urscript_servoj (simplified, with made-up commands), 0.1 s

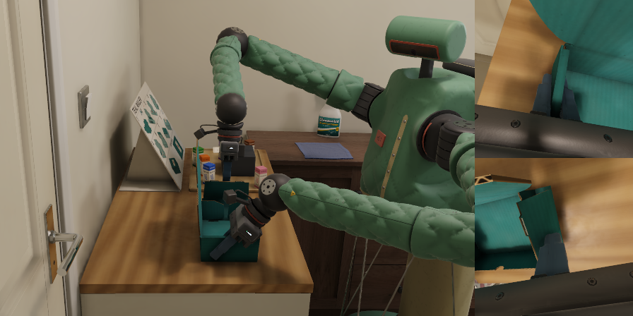R joints 113 27 -109 112 -77 65 -88, 685 51 100, 8 17 -98, -20 -96 -18, 0. L joints 89 65 -95 123 52 -59 57, 769 292 26, 65 -14 -75, -21 -98 0, 9. Torso joints 542. Camera 1033 1337 647, -27 -90 -33, -96 27 4
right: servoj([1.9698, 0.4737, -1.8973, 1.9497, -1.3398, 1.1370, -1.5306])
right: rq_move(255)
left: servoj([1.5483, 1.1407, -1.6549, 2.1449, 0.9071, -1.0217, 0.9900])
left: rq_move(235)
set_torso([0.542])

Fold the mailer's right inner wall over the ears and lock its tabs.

right: servoj([1.9958, 0.4058, -1.9118, 1.9192, -1.3357, 1.2042, -1.5072])
left: servoj([1.5430, 1.1401, -1.6542, 2.1486, 0.8878, -1.0209, 1.0112])
left: rq_move(245)
